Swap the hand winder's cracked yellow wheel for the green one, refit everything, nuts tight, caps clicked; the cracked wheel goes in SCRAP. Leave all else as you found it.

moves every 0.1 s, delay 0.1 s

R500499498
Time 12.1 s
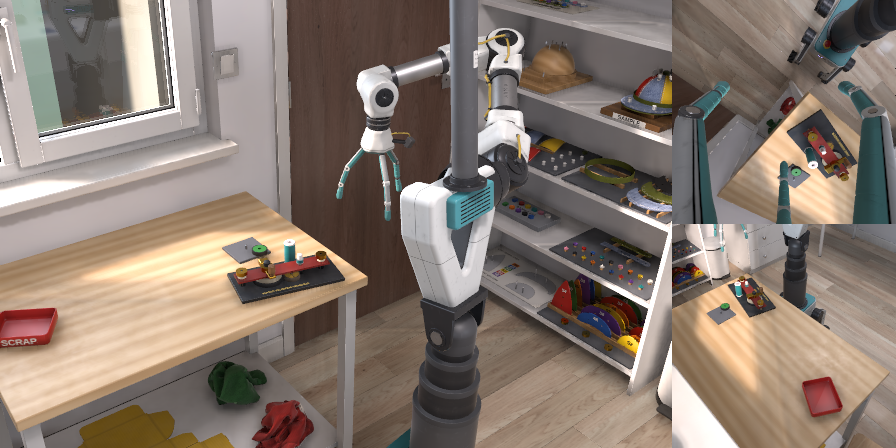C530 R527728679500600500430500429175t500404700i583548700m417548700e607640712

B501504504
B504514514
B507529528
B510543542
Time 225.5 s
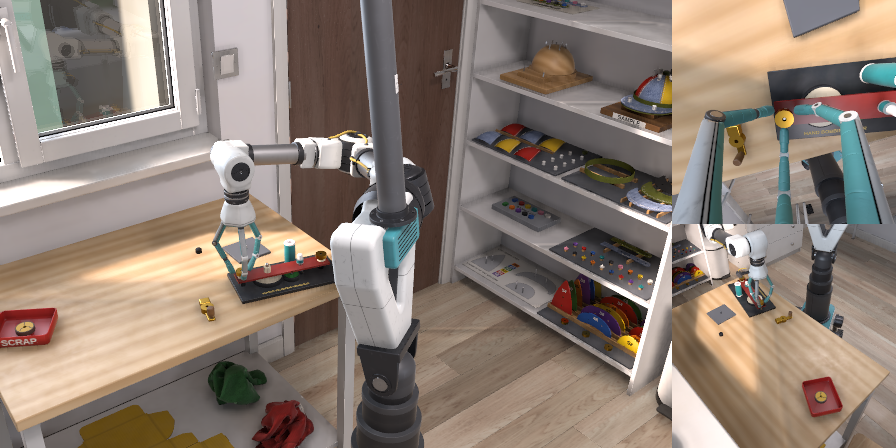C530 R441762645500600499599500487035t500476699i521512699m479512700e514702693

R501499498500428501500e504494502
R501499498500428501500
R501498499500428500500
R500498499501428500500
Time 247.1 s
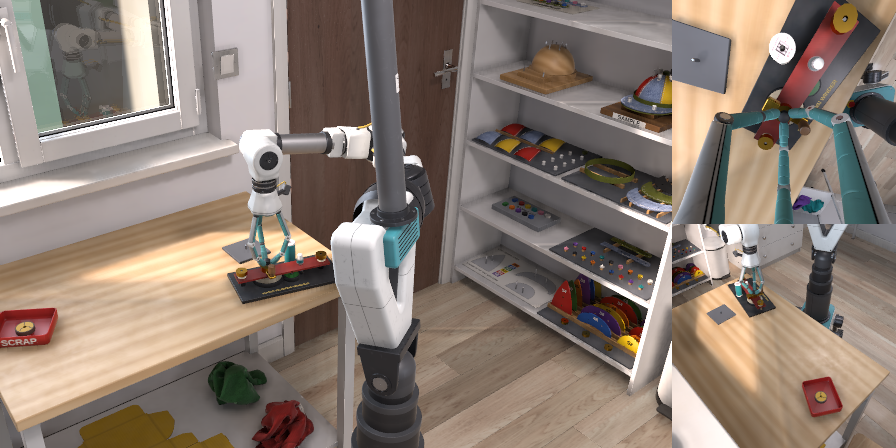C530 R457758651499600499539500408014t500487699i512507699m489506699e533696696

R500500499
hold
hold
Rt500504499i496496498m505497498
Rt500501500i499499500m502499500
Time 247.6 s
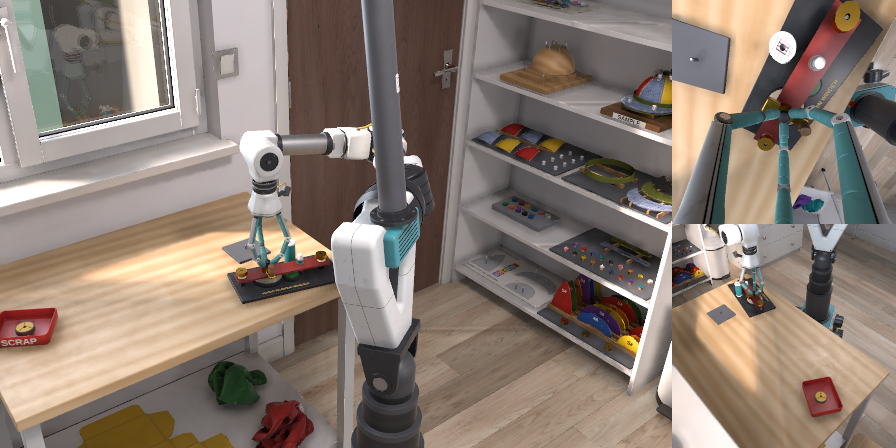C530 R456759651499600499539499408014t500487699i512507699m489506699e533697696

Rt500499500i501500500m499500500
Rt500499500i501501500m499501500
R501496499501500499500t500498500i502501500m498501500
R501492499t500498500i502501500m498501500
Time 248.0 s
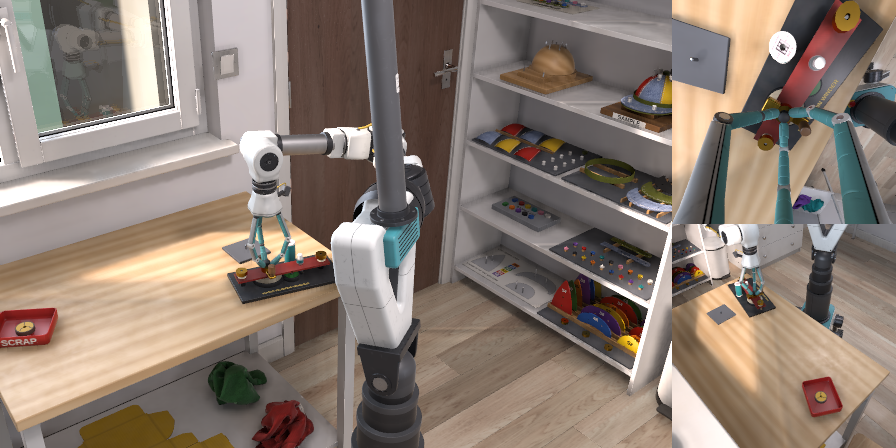C530 R456759651499600499539500408017t500485699i514508699m488507700e533697696

R501488498t500498500i502501500m498501500
R500487498i501501500m497502500
R501490498t500499500
R500494499t500499500
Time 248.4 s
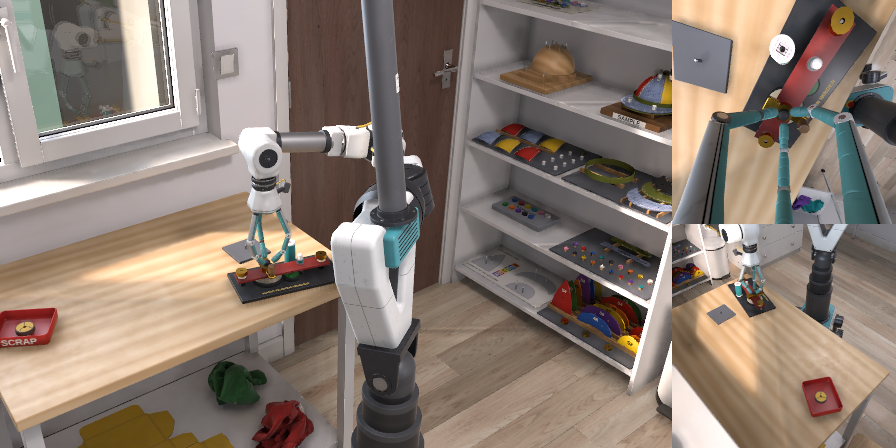C530 R457756651500600500539500408021t500483700i516509699m486508700e532696696

hold
hold
hold
Rt500503500i498498500m503498500
Rt500505500i496497500m505497500
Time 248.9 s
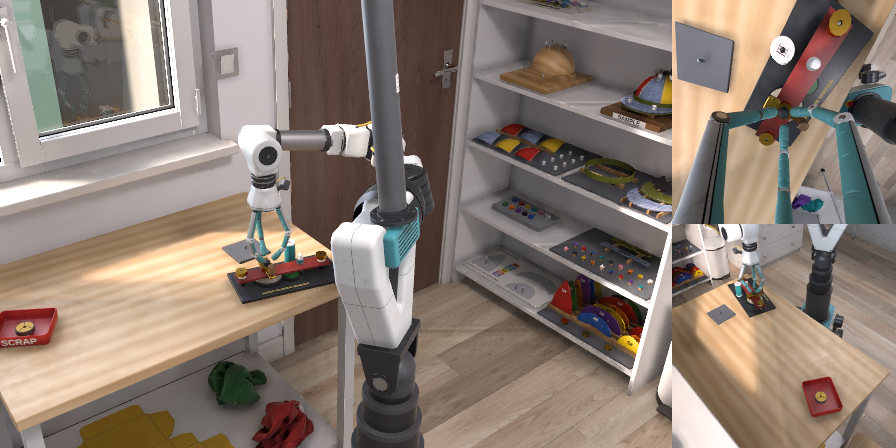C530 R457755651500600500539500408023t500482700i515509699m484509700e531696696

Rt500505500m505497500
Rt500505500i496498500m505497500
Rt500505500i496498500m505497500
Rt500505500i496498500m505497500
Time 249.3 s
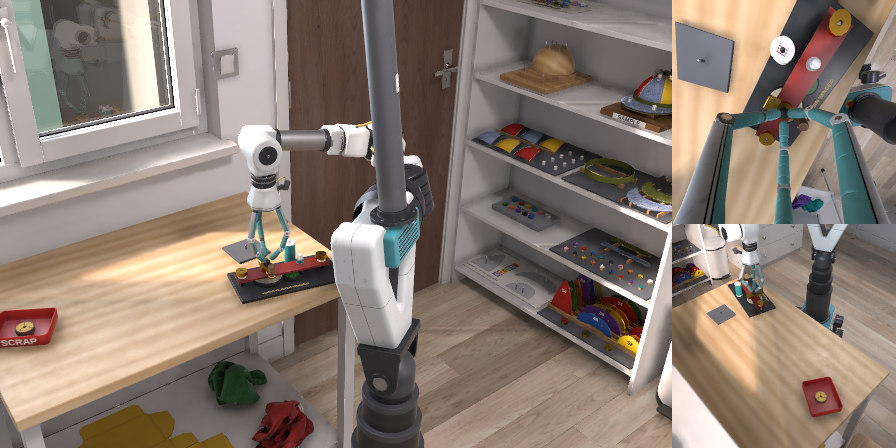C530 R456755651500600500539500408011t500489700i511506699m490506700e531696696

Rt500505500i496498500m505497500
Rt500505500i496498500m505497500
Rt500505500i496498500
Ri495497500m503498499
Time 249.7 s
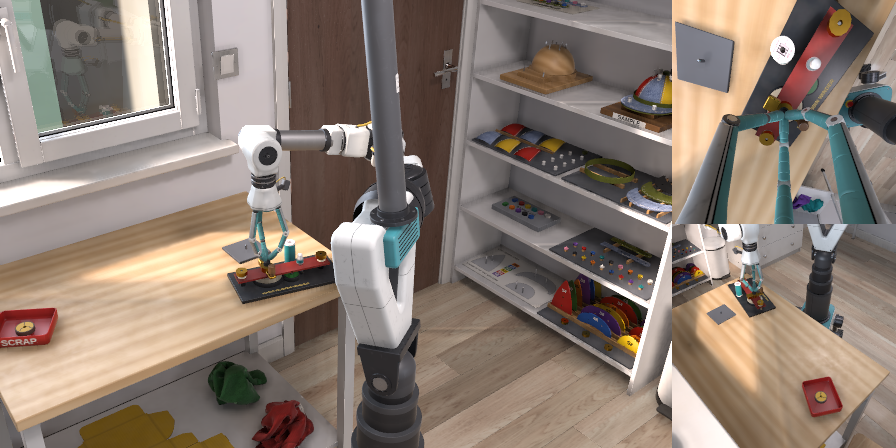C530 R456755651500600500539500408000t500494700i506504700m495503701e531696696

Rt500505498i495497498m507496497
Rt500506497i493496497m509495496
hold
Rt500506498
hold
R501500498
hold
R500502499
R500503499m507495497
